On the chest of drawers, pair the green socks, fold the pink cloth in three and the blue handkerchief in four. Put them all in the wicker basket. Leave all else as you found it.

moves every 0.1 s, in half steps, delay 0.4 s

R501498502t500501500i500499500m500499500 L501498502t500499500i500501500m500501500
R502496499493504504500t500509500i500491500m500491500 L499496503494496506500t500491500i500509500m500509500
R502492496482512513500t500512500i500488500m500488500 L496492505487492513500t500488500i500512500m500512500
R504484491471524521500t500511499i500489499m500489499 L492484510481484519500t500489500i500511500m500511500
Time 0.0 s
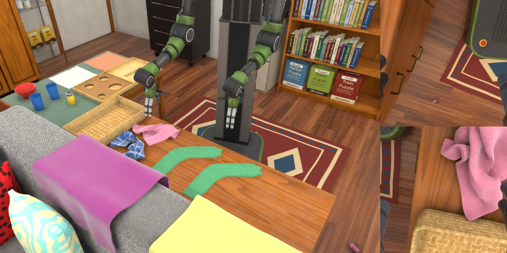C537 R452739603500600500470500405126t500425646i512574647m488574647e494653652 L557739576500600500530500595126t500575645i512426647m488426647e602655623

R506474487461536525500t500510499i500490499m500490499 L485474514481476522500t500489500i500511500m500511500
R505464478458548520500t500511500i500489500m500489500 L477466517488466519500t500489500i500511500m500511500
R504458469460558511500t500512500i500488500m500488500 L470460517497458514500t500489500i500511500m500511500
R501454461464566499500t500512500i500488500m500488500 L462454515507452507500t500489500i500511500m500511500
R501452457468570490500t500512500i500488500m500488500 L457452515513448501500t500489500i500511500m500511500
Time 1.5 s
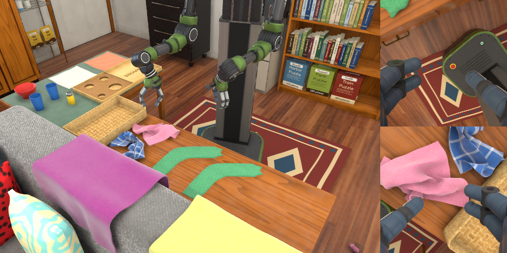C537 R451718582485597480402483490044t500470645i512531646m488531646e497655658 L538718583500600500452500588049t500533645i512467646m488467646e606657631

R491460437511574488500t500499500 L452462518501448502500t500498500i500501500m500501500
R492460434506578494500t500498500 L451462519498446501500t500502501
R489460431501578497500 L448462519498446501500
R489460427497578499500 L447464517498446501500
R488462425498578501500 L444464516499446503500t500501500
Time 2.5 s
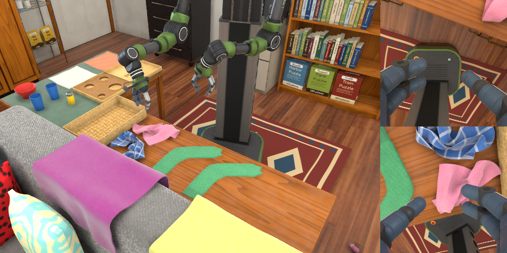C537 R446703555500600501443499582042t500470646i512529647m488529647e486646639 L517703590500600500405500530041t500530646i512472646m488472646e604657634

R491468437498564501500 L456470516501456502500
R494474449498554501500 L463474512499462503500
R496482467498536501500 L476484511498474501500
R499488484498520501500
R501494494 L498494504
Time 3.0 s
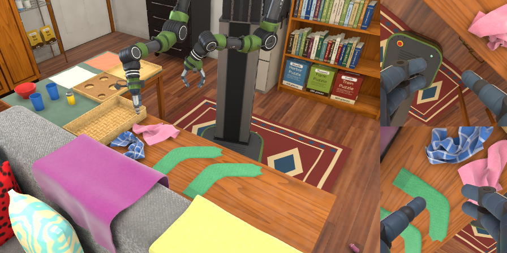C537 R443697541501600501489499599042t500470646i512529647m488529647e486643633 L506697593501600500400501496041t500530646i512472646m488472646e600656633

hold
L503498501
hold
hold
hold
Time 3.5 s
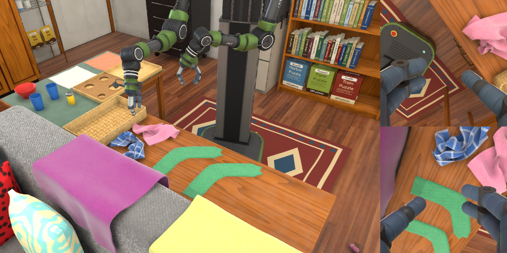C537 R442694535501600500510500599042t500470646i512529647m488529647e486640628 L502694594500600499402500481042t500530646i512472646m488472646e596655633

R503496505 L504498502
L507498503
R505496504
hold
R504498502
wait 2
B500501500
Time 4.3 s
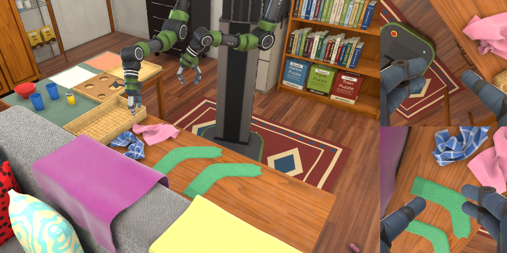C537 R442694535500600500510500600042t500470646i512529647m488529647e486640628 L502694594500600499402500482042t500530646i512472646m488472646e597655633

B503505497
B507513493
B512523488
R507498496501500502500 B517532483
B522539479
B525546476
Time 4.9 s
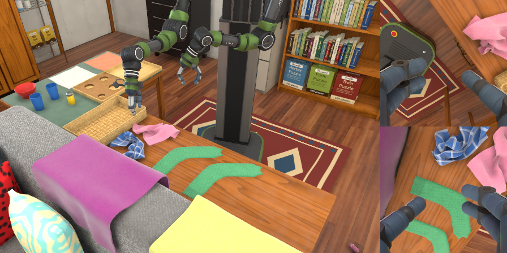C537 R442694535501600500510500599042t500470646i512529647m488529647e486640628 L502694594500600499402500482042t500530646i512472646m488472646e597655633

B528552473
B531556470
B533558468
B534560468
B534561468
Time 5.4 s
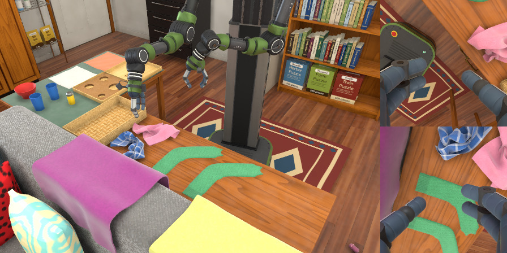C537 R447694528500600500518500598042t500470646i512529647m488529647e500640616 L513694582500600500401500489042t500530646i512472646m488472646e611655611

B533560468
B532557469
B530553471
B527548474
B523542478
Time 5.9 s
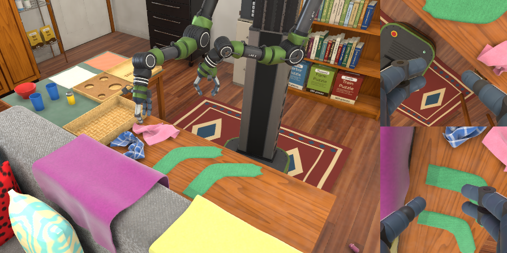C537 R454694516500600500529500596042t500470646i512529647m488529647e517640597 L525694563500600499400500501042t500530646i512472646m488472646e627655580

B518535482
B514527486
L500498507500500500500 B510518490
B505509495
hold
